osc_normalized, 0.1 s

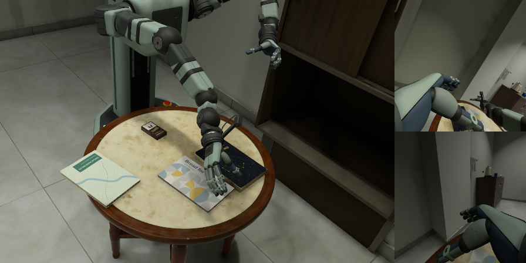R 793 -264 649, 81 14 -56, 29 -94 19, 81, tips 12 -10 103, 18 89 104, 3 90 105, -11 91 102. L 535 90 818, 10 -99 -13, -99 -9 -7, 81, tips 13 10 103, 18 -89 104, 3 -89 105, -11 -90 102. Camera 1216 -830 1340, -57 56 -61, 64 76 10

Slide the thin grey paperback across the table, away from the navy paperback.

[0.004, 0.013, 0.000, 0.000, 0.000, 0.000, -1.00, 0.000, 0.000, 0.000, 0.000, 0.000, 0.000, 0.000, 0.000, 0.000, 0.000, 0.000, 0.000, 0.000, 0.000, 0.000, 0.000, 0.000, 0.000, -1.00, 0.000, 0.000, 0.000, 0.000, 0.000, 0.000, 0.000, 0.000, 0.000, 0.000, 0.000, 0.000]
